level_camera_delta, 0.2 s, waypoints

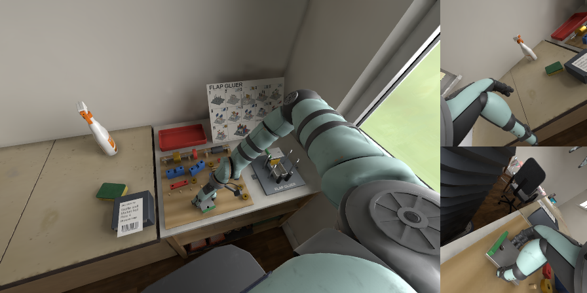R -26 656 261, 0 100 0, -90 0 -44, 49, tips 13 8 104, 17 69 105, 3 69 105. L -485 355 -3, 0 100 0, 46 -1 -89, 81, tips 13 10 103, 18 -89 104, 3 -90 105. Base. Head -27 44. Camera 1385, 4 76 65, 100 -5 0

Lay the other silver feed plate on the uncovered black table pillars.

R504495502500502500485t502526496i499484498m500491499 L500500500 B500500500
